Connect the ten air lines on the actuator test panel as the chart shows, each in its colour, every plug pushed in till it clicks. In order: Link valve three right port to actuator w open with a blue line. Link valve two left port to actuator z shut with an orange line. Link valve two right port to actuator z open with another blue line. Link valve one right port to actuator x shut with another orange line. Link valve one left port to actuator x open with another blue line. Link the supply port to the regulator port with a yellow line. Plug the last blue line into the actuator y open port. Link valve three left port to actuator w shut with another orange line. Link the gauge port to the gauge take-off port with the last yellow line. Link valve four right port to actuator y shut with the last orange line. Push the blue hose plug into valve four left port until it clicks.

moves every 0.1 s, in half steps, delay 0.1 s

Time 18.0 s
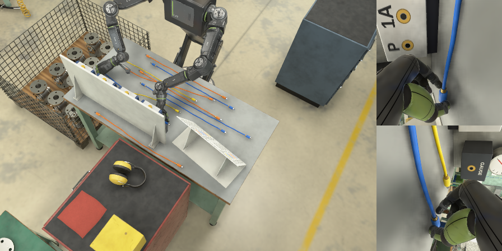C561 R368932591441567545440500420010t514530625i515567626m506543574r490540567l478539559e395849646 L481932493554567449568501573012t514472624i515433626m506457575r490460567l478461559e535856544

Rt501506499i501492499 Lt501496500i501507500
Rt501506499i501491499 Lt501496500i501507500
Ri502490499 Lt500496500i501509499
Ri502491498r500500499 Lt500496500i501510499
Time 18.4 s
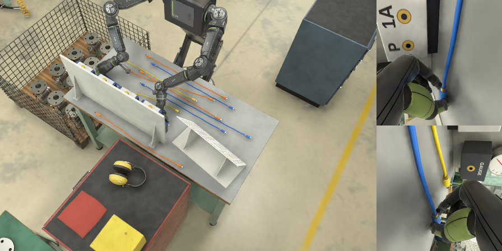C561 R368932591440567545440499420002t514536625i515563627m506543574r490540567l478539559e395849646 L481932493554567449568501573005t515467624i515437627m506457575r490460567l478461559e535855544

Rt501508497i502488496m500500497r500500497l501500498 Lt500499500i501507499
Rt502512496i503485494 Lt501495498i502509497m500500499r500500499
Rm500500497r500500497l501501497 Lt501490496i502513495m500500497r500500497l501499498
Rt501512496i502485495m500500497r500500497 Lt502487496i503515495
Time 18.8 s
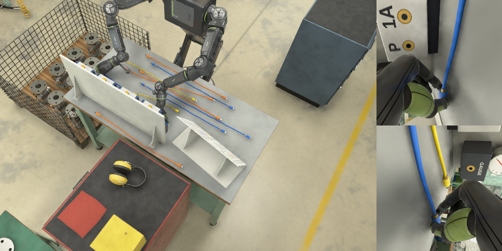C561 R368932591440567545440499420001t515536624i515561626m506543572r490540564l479539558e395849646 L481931493554567448568501573003t515466625i515440627m506457574r490460566l478461559e535855544

Rm500500497r500500497l501500498 Li502514495m500500497r500500497l501499497
Rm500500497r500500497l500500498 Lm500500497r500500497
Lm500500497r500500497l500500498
Rm500500497r500500497l500500498 Lm500500497r500500497l500500498
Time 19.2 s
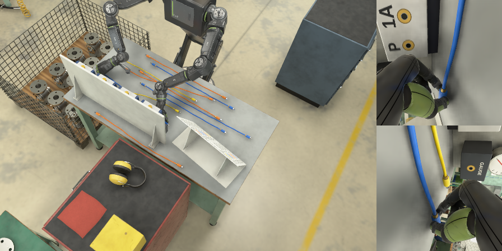C561 R368932591440567545440499420001t515537624i515561626m506544569r490540561l479540555e395849646 L481932493554567449568501573002t515465624i515440626m506456571r490460563l479460556e535855544

hold
R504502504t502514495i503483494m500500497r500501498l500501498 Lt502486495i503516494m500500497r500500497l500499498
R504496504t502519493i504478492m500500497r500501498 L506498504t502481493i504521492m500500497l500499498
R504488502502496498500t502520492i504477491l500501498 L506492508502502498500i504522492m500500497r500499497l500499498
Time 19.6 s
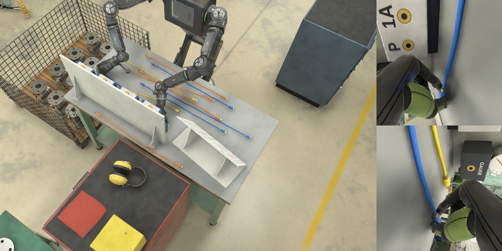C561 R368932591440567545440499420001t515537624i515561626m506544566r490540558l478541552e395849646 L481932493554567449568501573002t515465624i516440626m506456567r490460559l479459553e535855544

R504468496502490498500i504477491m500501498r500501499 L503480512502506496500t502480492m500500497l500499498
R506448492504484500500t502514495i503483494l500501499 L501468518502512494500t502483494i501519493
R511436491508476500500t501509498i502488497m500501499r499501499 L499460520502520492500t502489497i500513496m500499498r499499499e519462485
R513432487510468499500t501510497r499501499e487450521 L499458520505526490500t503491497i501511496e519458485
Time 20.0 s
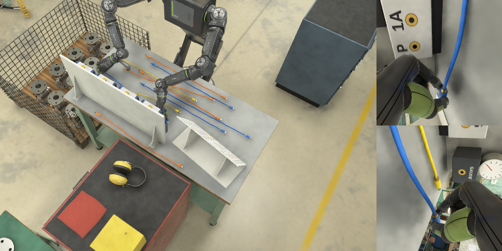C561 R368924590437566541447502415001t515536624i515560626m506545563r490541557l478542551e393845649 L481927496553566446573497568002t514465624i515441626m506456564r491459557l478458551e538852543

R517430483512466499500r500501499e489452523 L497458520505530488500r499499499e521460487
R521432477512466499500i502489496r500502499e490468528 L495456516505530488500t502490497r500498499e523460489
R528440472512464499500e491478524 L497458514505528488500i502509497e521462491
R532442468510464499500e497470512 L499454512505528488500e527458491
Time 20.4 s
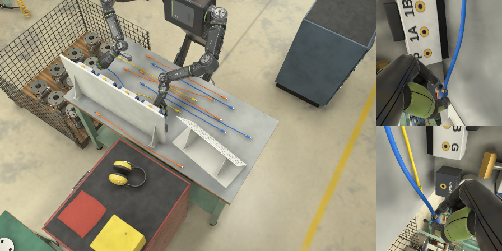C561 R372910585428563529471510405002t514535625i516560626m506545563r490543556l478542551e390836655 L480918499545563437586489550003t516466624i516441626m506455563r490457556l478458551e543843540

R538446464510466499500 L501454512505530488500e531458492
R542454462510466499500 L503456510505530488500e528460494
R546460459510464499500e502482494 L505456510505530488500e528458496
R549464455510464499500t502512496i501488496e507472480 L504450508505530490500
